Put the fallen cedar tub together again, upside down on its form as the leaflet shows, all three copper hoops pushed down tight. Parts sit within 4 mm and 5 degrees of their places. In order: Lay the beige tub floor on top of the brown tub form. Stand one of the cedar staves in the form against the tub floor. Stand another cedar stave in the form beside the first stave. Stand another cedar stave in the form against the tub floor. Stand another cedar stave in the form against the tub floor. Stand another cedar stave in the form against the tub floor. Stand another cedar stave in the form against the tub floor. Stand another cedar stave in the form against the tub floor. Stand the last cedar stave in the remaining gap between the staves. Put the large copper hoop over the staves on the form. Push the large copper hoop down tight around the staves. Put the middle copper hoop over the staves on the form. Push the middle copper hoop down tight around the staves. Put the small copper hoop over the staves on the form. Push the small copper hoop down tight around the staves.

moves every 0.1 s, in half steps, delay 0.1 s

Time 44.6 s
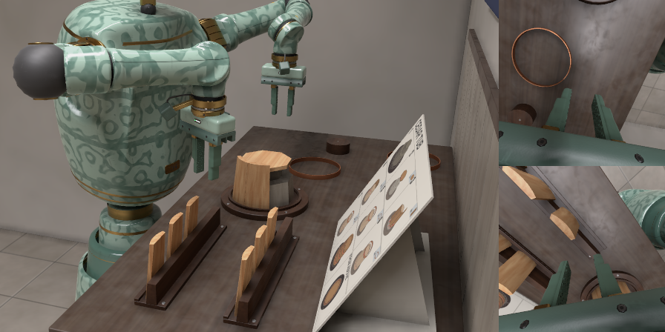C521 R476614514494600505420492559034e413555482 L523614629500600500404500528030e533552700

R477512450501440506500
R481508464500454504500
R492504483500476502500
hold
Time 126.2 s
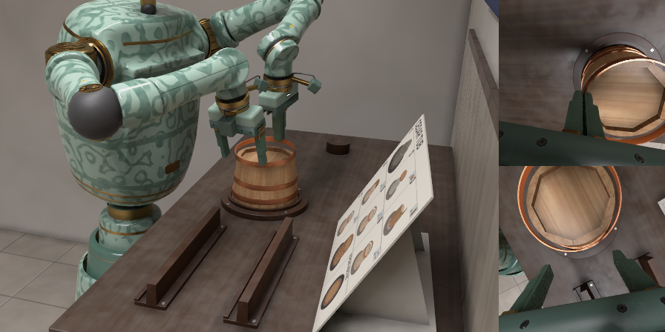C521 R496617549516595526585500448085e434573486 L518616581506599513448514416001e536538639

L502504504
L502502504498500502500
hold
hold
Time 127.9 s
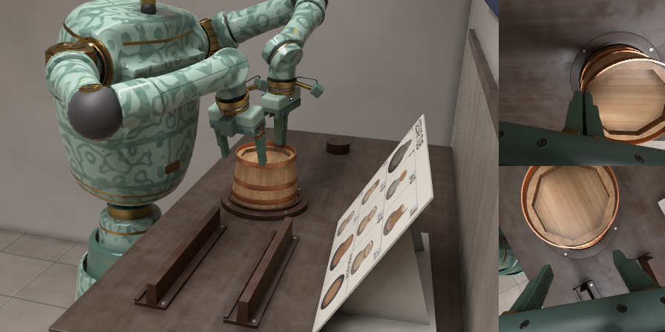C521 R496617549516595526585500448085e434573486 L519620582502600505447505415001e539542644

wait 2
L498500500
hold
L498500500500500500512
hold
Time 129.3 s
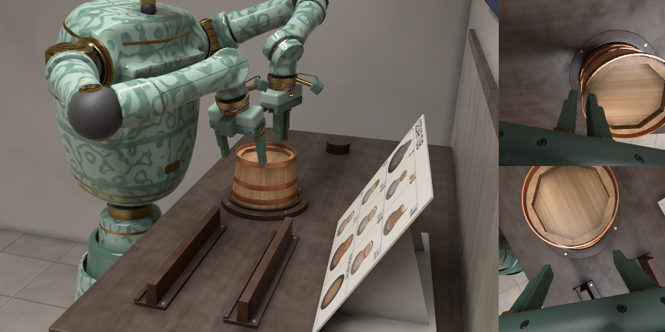C521 R496617549516595526585500448085e434573486 L520616582504600501434504425025e539542648

L507498507487574493540
L507502507485578493532
L505502507482580494500
L503500506482580498500
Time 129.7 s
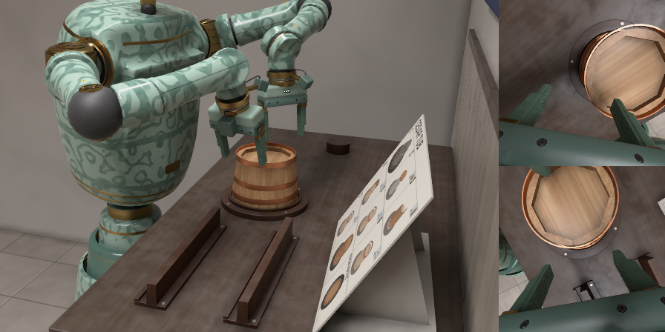C521 R496617549516595526585500448085e434573486 L521616583506599486404502473085e543551658

L501500506482582502500
L501502508484580504500
L499502508484578504500
L499500506485562505500
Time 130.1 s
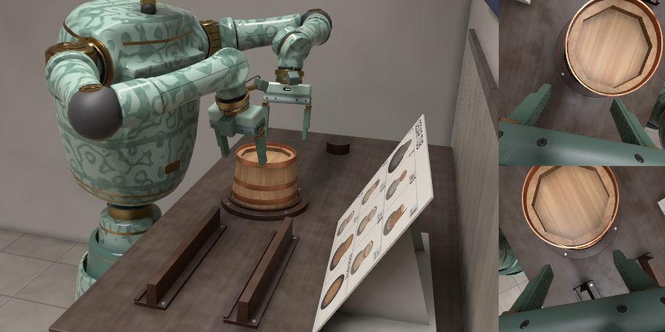C521 R496617549516595526585500448085e434573486 L522617585491596475406500534085e545563669

L499500506491544505500
L498500504496524504500
hold
hold
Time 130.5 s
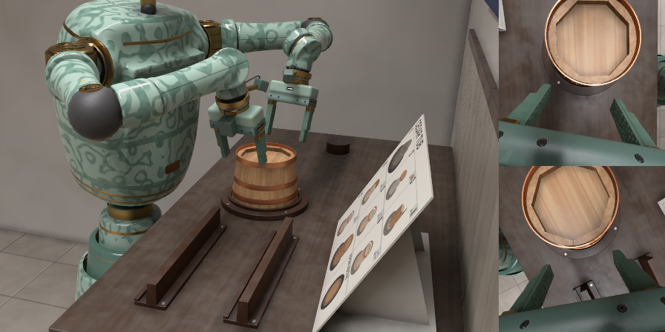C521 R496617549516595526585500448085e434573486 L522617586483595473415500552085e545567672

R510498519 L491498487502500498500
R519500534 L484498474
R517502530 L486502477
R510506521 L488506483
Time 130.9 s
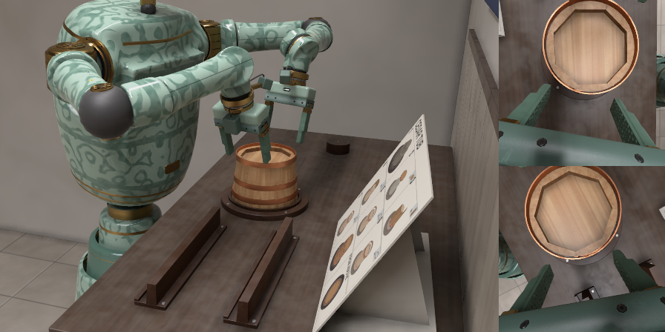C521 R500617554516595526585500448085e440574488 L520617582484595474415500553085e546566666

R505510511 L491508491
R502510504 L496510498
R500506502 L498508500
hold
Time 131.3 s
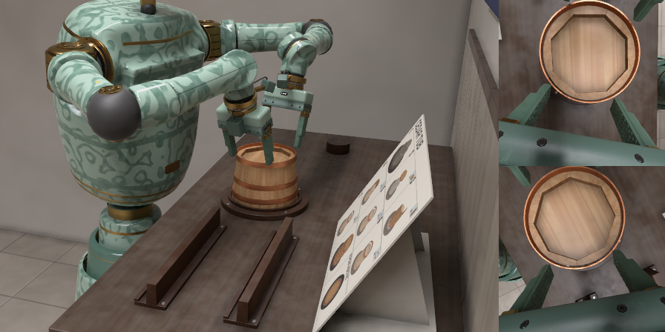C521 R500619555516595526585500448085e441575489 L519619581484595474415500552085e546567665

hold
L500498500
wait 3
R498498498
hold
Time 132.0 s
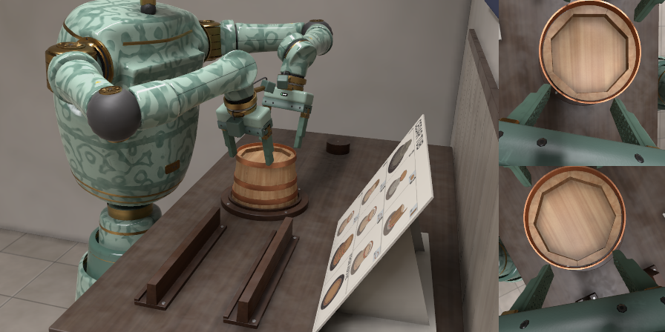C521 R500619555516595526585500448085e441575489 L519619581484595474415500552085e546567665

hold
hold
R500504502500502498500 L498504500
R500512502 L498510500
R500516502 L500514502
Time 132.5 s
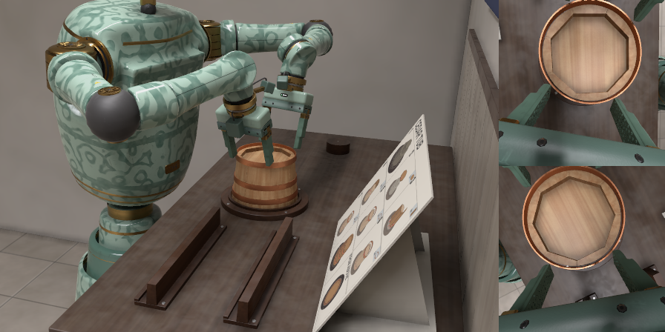C521 R500620555517595526585499447085e441576489 L519620580484595474415500552084e546568665

R500518502 L500518502
R500524502 L498524500
R500526502500500500500 L498526500
R500518502 L498518500
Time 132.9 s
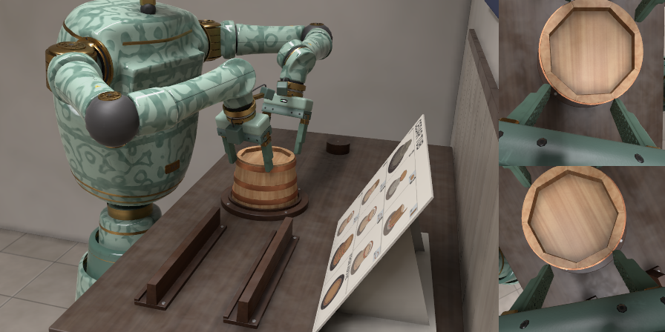C521 R500624555517595527585500447085e440578489 L519624581485595474415501552085e546570665

hold
hold
L498504500
R500500500 L500500502
R491480487 L507480515
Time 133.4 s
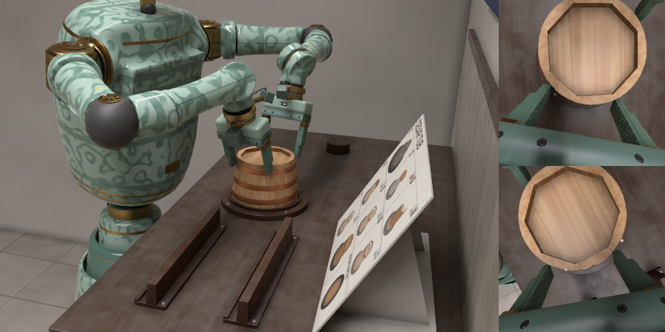C521 R500625555517595527585500447085e440578489 L519625581484595474415501552085e546571665

R481456470 L517454530
R468434453 L528434549
R461428442 L533430559
R467440449 L529440553500500500500
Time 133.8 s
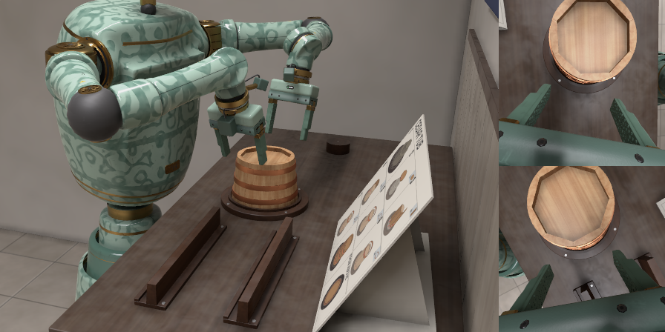C521 R494612545517595527585499447085e430572484 L525612590484595474415501552085e544564676

R477460466 L521458536
R488478481 L512478519
R495492493 L503492506
hold
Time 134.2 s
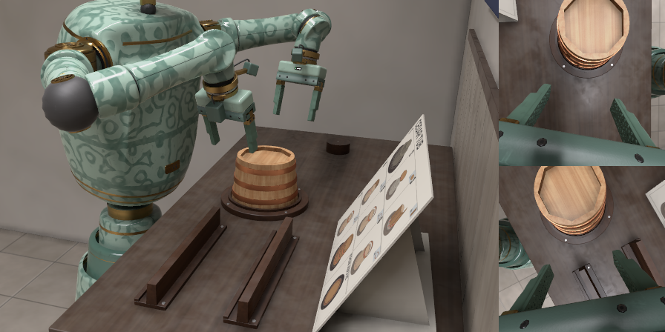C521 R491607540517595527585500447085e425569483 L528606595484595474415501552085e543562681

hold
hold
hold
hold
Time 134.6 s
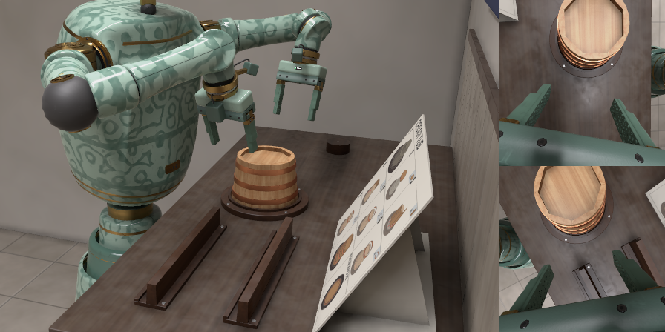C521 R491607540517595526585500447085e425569483 L528606595484595474415500552085e543562681

hold
hold
hold
hold
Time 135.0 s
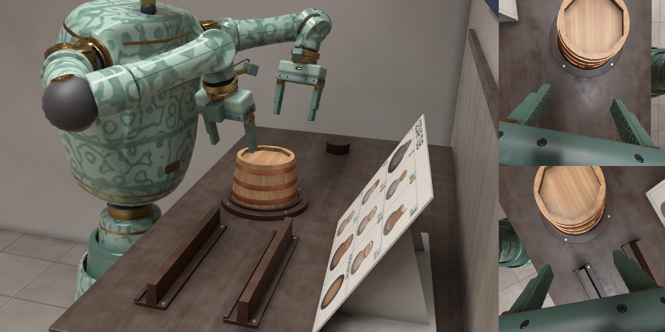C521 R491607540517595526585500447085e425569483 L528606595484595474415500552085e543562681

done
